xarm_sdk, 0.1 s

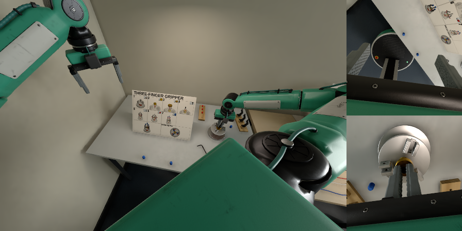R 337 -574 98, 0 -1 -100, 73 69 -1, 8. L 578 -50 469, 0 0 -100, 0 -100 0, 110. Base. Camera 120 -48 706, 56 -39 -73, -57 -82 0
right.set_servo_cartesian([337.5, -574.1, 97.9, -179.5, 0.1, 133.3])
right.set_gripper_position(64)
left.set_servo_cartesian([578.4, -50.2, 469.4, -179.8, 0.1, 0.0])
left.set_gripper_position(850)
base.move(0.0, 0.0, 0.0)

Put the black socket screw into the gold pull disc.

right.set_servo_cartesian([337.6, -574.4, 96.8, -180.1, 0.1, 101.7])
right.set_gripper_position(0)
left.set_servo_cartesian([578.6, -50.4, 469.3, -179.9, 0.1, 0.0])
